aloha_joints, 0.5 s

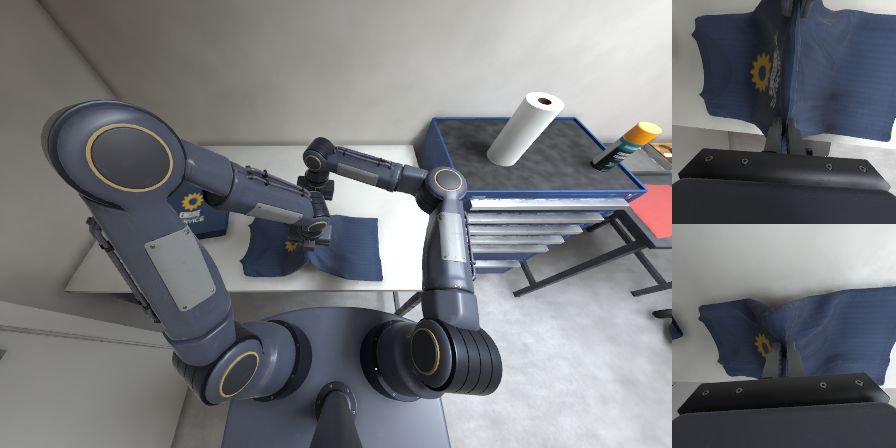R joints 5 80 70 76 -78 85 -110, 503 78 974, -3 15 -99, -3 -99 -15, 7. L joints -28 33 3 123 -48 43 68, 360 84 974, 14 14 -98, -3 -99 -15, 7. Torso joints 588. Base. Head 0 57. Camera 43 0 1588, 54 0 -84, 0 -100 0
[-0.494, 0.571, 0.055, 2.150, -0.831, 0.749, 1.187, 0.06, 0.082, 1.404, 1.230, 1.325, -1.366, 1.479, -1.919, 0.07, 0.588, 0.000, 0.000, 0.000, 0.000, 0.999]

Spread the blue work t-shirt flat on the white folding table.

[-0.483, 0.351, 0.078, 2.143, -0.752, 0.974, 1.018, 0.06, -0.031, 1.356, 1.306, 1.202, -1.288, 1.531, -1.925, 0.07, 0.588, 0.000, 0.000, 0.000, 0.000, 0.999]
